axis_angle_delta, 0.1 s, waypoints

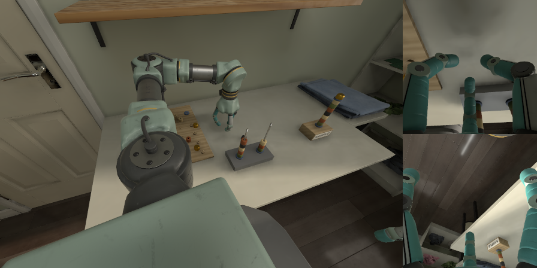R 451 -34 227, 0 0 -100, 0 100 0, 142, tips 0 -82 147, 71 41 147, -71 41 147. L 355 517 74, 0 0 -100, 95 32 -1, 36, tips 0 26 147, 23 -13 147, -23 -13 146. Base. Head 67 46. Camera 56 77 550, 26 64 -72, 92 -38 0

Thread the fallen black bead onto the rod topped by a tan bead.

right position: 0.0 0.0 0.0; rotation: 0.82 -0.56 0.09 0.1
left position: 4.2 -3.4 -0.3; rotation: 0.05 -0.14 -0.99 3.2; gripper: 3.6; thumb: 0.0 0.0 0.0; index: 0.0 0.0 0.0; middle: 0.0 0.0 0.0
base: 0.1 0.0 0.0
head: -1.0 0.0
